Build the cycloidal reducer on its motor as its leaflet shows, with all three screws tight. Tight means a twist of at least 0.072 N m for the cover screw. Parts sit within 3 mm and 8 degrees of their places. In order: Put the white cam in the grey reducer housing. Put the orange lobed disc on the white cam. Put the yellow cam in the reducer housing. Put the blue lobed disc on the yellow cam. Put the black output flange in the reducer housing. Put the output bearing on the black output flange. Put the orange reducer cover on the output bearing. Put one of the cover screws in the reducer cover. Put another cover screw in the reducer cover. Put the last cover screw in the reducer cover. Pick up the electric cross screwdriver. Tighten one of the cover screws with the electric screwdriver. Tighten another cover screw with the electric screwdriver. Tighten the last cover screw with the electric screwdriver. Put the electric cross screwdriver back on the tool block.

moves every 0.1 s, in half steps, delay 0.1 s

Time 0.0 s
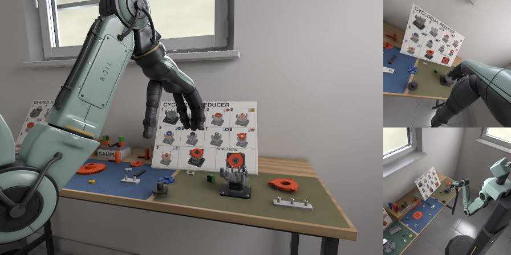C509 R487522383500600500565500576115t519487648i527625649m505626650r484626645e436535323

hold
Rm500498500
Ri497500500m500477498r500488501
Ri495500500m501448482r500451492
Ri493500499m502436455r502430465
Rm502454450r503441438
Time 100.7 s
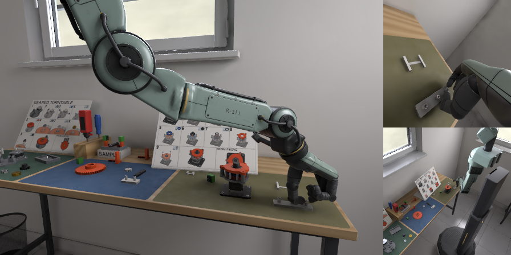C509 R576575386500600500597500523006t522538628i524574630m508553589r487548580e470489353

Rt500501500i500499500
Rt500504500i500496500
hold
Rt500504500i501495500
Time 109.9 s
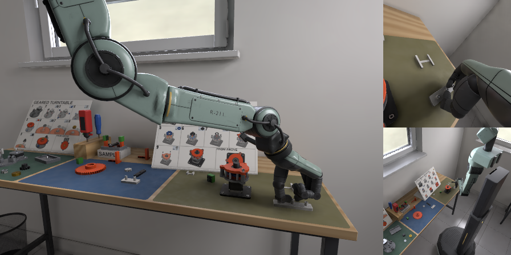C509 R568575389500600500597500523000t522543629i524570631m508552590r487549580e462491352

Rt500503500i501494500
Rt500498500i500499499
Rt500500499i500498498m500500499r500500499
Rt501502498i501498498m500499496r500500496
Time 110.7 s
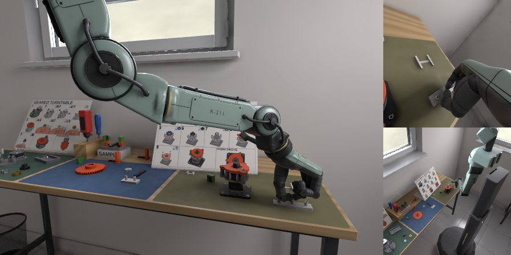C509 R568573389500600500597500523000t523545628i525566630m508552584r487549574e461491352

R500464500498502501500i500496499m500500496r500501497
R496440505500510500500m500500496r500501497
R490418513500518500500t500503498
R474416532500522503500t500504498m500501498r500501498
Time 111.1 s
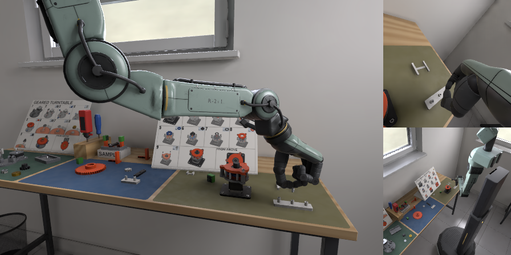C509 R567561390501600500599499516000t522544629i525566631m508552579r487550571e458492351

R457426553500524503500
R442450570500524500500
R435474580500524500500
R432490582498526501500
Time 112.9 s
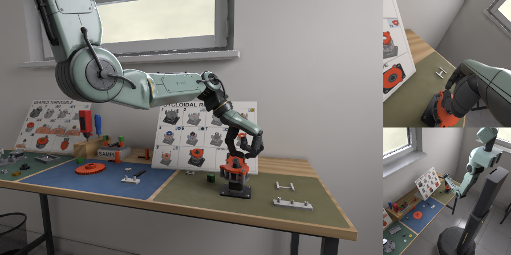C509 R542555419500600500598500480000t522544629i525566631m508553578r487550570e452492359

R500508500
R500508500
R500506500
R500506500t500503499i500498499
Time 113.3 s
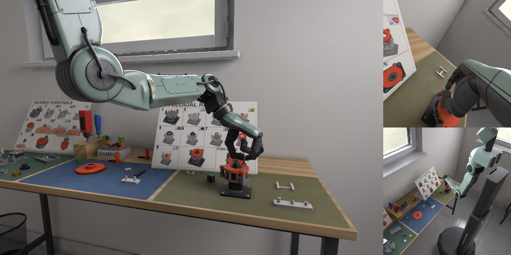C509 R542556419500600500598500480000t522544629i525566631m508553578r487550570e452492360

R500506500t500502499m500500502r500500502
R500506500
Rm500500503r500499502
hold
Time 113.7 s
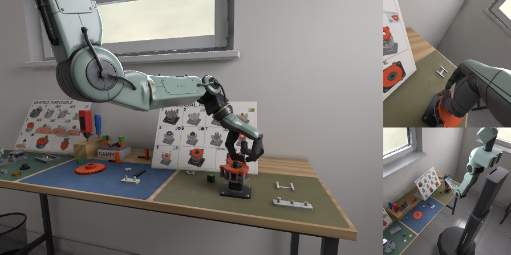C509 R542557419500600500598500480000t522545628i525566631m508553580r487550571e452492360

Rt501502499i501497498m500500501
Rm500500499
hold
R498502501t500501500i500499500m500500499
Rt499500500i499500500m500500501
Rt500499500i500501500
Rt500498500i500501500
Rt500498500i500502500
Rt500496500i499504500
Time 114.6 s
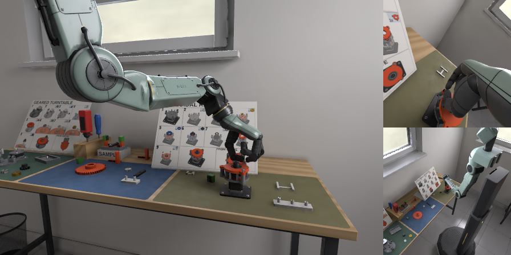C509 R542558419500600500598500480000t522543628i525568631m508553581r487549572e452492360

Ri499505500
Rt500498500i499504500m500500502r500500502
Rm500500505r500499504
Rm500500506r500499506
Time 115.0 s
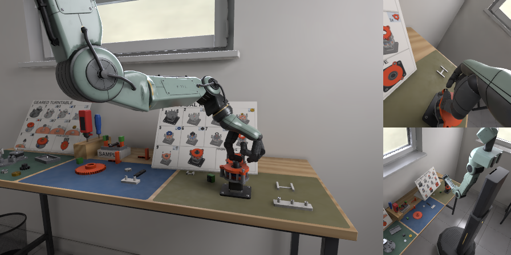C509 R542558419500600500598500480003t522540628i524573631m508553583r487549573e452492360

R500492500m500499504
R500482500m499500503r500500503
R500468500r500500502
R500460500
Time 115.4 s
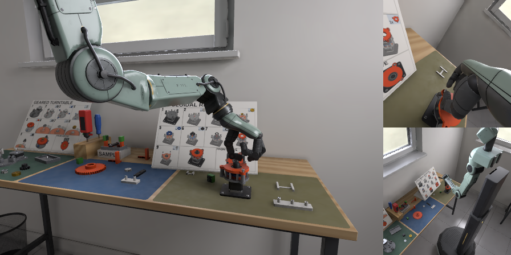C509 R542555419500600500598500480004t522540628i524573631m508552588r487548579e452492359

R500472500m500500501
hold
hold
hold
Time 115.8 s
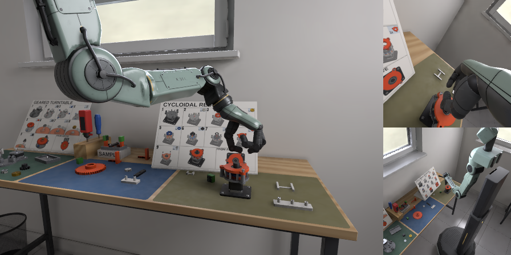C509 R542550419500600500598500480004t522540628i524573631m508552589r487548580e452492359

R513494480500498500500t501498500i500501499
R524490456500494500500
R538496431500492500500t500499500i500501500
R547506413500490500500
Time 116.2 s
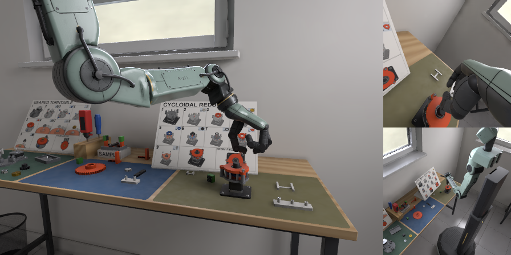C509 R547549411500600500599500484006t522539628i524574630m508552589r487548580e451493356

R549518407500488500500
R549530409500488500500
R543550424499490498500
R532566443500490497500
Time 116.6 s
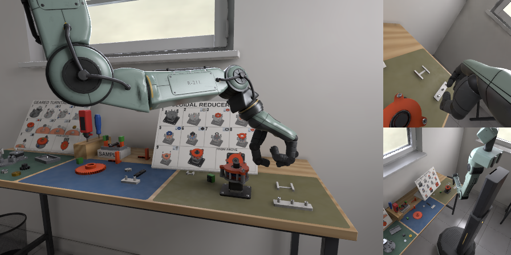C509 R558556392499600500600501493006t522539628i524575631m508552589r487548580e451493351

R516566468500492497500
R506558488
R502534499
hold
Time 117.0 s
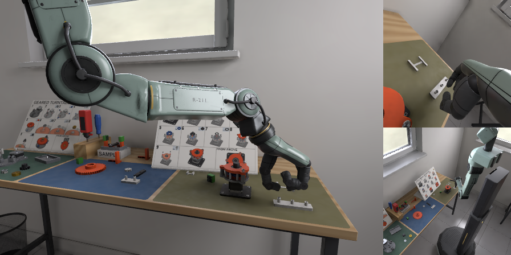C509 R560568387500600500600500497006t522539628i524575631m508552589r487548580e453493351

hold
hold
R500500510500488500500
R500504520500474500500
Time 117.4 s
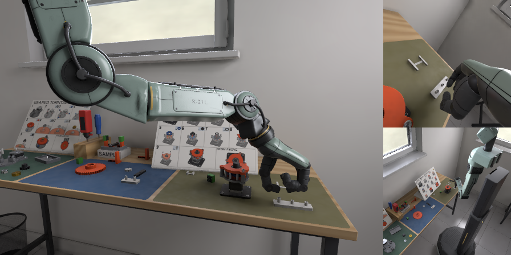C509 R560568388500600500600500500006t522539628i524575631m508552589r487548580e453493350

R500510520500470500500
R500518513500474500500
R499522506500480500500
R498524501502486499500
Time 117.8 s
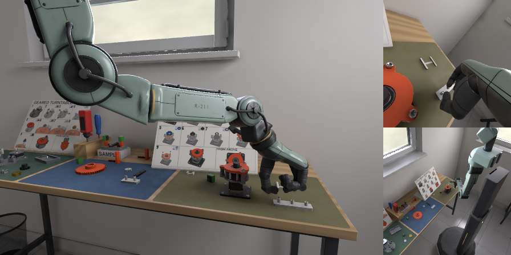C509 R560572391500600499598500520006t522539628i524575631m508552589r487548580e454493351

R500520500502492499500
R500518500
hold
hold
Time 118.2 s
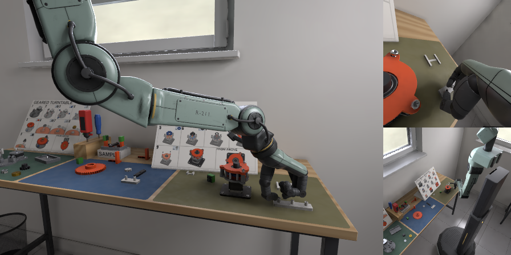C509 R560575391500600500597500523006t522539628i524575631m508552589r487548580e455493351

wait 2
Rt500503500i500497500
Rt500505500i500495500
hold
Rt500503500i500495500
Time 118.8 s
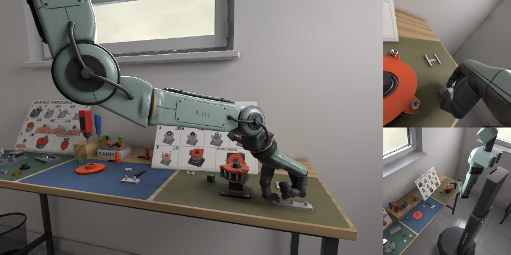C509 R560575391500600500597500523000t522542628i524571631m508552589r487548580e455493351

Rt500502500i501495500
Rt500498500i501495500
Rt500499500i500499499
Rt501502499i500498498m500500499r500500499
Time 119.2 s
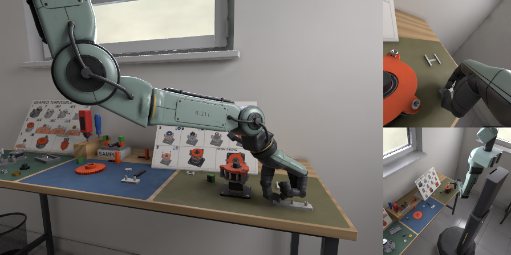C509 R560575391500600500597500523000t522542629i525567631m508552589r487548580e455493351

Rt501504498i500498498m500500496r500500496
hold
R500496500t500503499m500500496r500500496
R500490500m500500496r500500497
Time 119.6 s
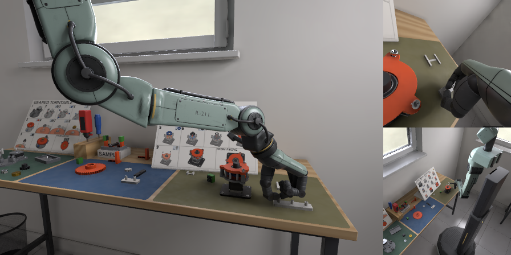C509 R560575391500600500597500523000t522544628i525566630m508552586r487548576e455493351

R500480500i500498499m500500496r500500497
R500470500m500500496r500501497
R497454502500496500500t501503499m500500496r500501497
R494434505500488500500
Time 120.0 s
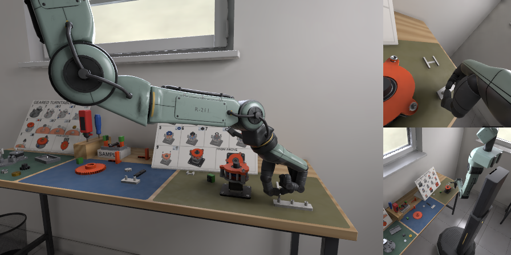C509 R560570391501600500597499524000t522544628i525566630m508553581r487549572e453493350

R483424513500482503500m500501498r500501498
R465424524500480503500
R448436535500478500500
R434456546500478500500
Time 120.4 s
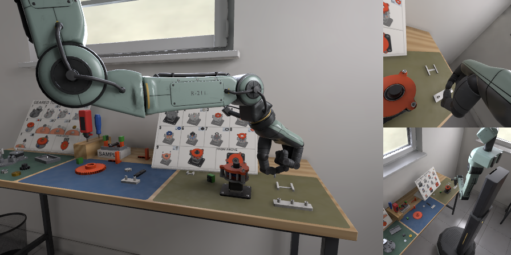C509 R555553395501600500593500536000t522544628i525566630m508553578r487550570e447494348

R425476553500478503500
R420490557500476503500
R423498554501478502500
R426502552501480502500
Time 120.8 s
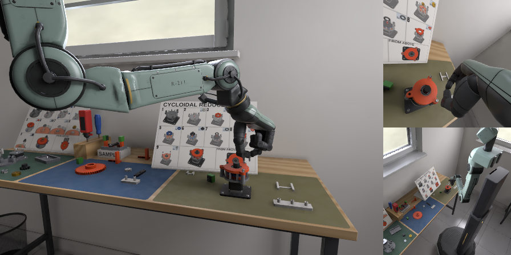C509 R538548406501600499586500552000t523544628i525566630m508553578r487550570e438495345

R436506544501482502500
R450510533501484502500
R469518522501490502500
R487524510501496502500
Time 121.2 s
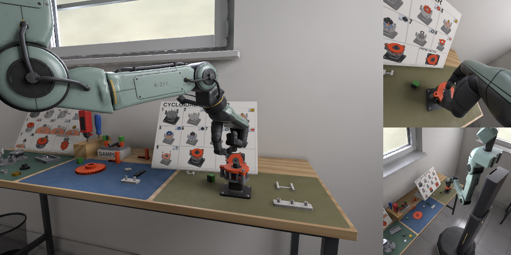C509 R525550415501600499579500562000t523544628i525566630m508553578r487550570e435495342

R497524502
hold
hold
hold
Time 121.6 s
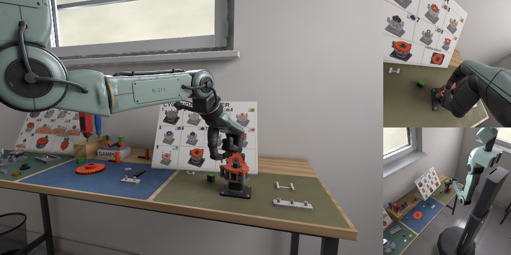C509 R525554415500600499578500563000t523544628i525566630m508553578r487550570e435495342

hold
R500502500
R499506498
R499508498
R500508500
